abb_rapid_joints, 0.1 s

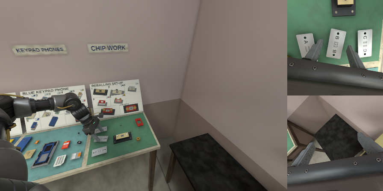R joints 96 86 -67 133 -68 -3 -48, 479 -416 292, 71 25 -66, 19 -97 -16, 110. L joints 106 78 -123 104 -58 12 -129, 435 488 43, 14 -30 -94, -91 -42 0, 62. Torso joints 690. Base. Camera 133 37 608, 79 35 -50, 41 -91 0
T_ROB_R: MoveAbsJ [95.9,86.5,-66.6,132.6,-68.4,-2.9,-48.1], vmax, fine, tool0;
T_ROB_R: g_MoveTo 110.0;
T_ROB_L: MoveAbsJ [106.1,77.9,-123.0,103.6,-57.6,12.0,-129.4], vmax, fine, tool0;
T_ROB_L: g_MoveTo 61.8;
Set_torso [690.3];
Set_base [0.0,0.0,0.0];

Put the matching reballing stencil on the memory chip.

T_ROB_L: MoveAbsJ [105.0,77.9,-123.2,103.5,-56.4,11.4,-129.4], vmax, fine, tool0;
